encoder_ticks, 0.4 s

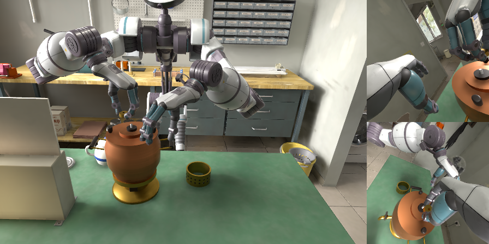R joints 96 43 -58 98 89 -76 -14, 741 -103 1146, 1 0 -100, 42 91 1, 20, tips 22 35 153, 30 74 154, 6 77 154. L joints 77 27 -38 95 54 -62 5, 864 24 1119, 27 -27 -92, -73 57 -38, 99, tips 21 1 153, 30 -118 155, 6 -118 155. Torso joints 485. Base. Camera 1518 78 1482, -90 2 -43, 1 100 2
3141,2533,1391,3167,3066,1186,1887,20,22,35,153,30,74,154,6,77,154,2929,2355,1615,3125,2660,1338,2108,99,21,1,153,30,-118,155,6,-118,155,485,0,0,2048

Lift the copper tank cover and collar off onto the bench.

3119,2648,1413,3216,3079,1199,1913,5,24,58,146,29,60,150,6,69,151,3013,2287,1553,3193,2526,1074,2382,99,21,2,154,30,-118,155,6,-118,155,485,0,0,2048
